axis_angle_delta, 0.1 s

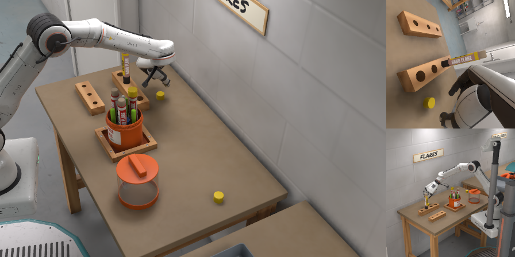R 651 427 91, 43 29 -85, -58 82 -1, 31, tips 21 30 176, 21 103 178, 9 62 105, -14 57 94, -30 56 84. Camera 409 -1141 1192, 18 74 -65, 98 -20 5

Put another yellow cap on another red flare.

position: 0.2 0.3 -2.7; rotation: 0.42 -0.44 0.79 1.1; gripper: 3.1; thumb: 0.0 0.0 0.0; index: 0.0 0.0 0.0; middle: 0.0 0.0 0.0; ring: 0.0 0.0 0.0; little: 0.0 0.0 0.0
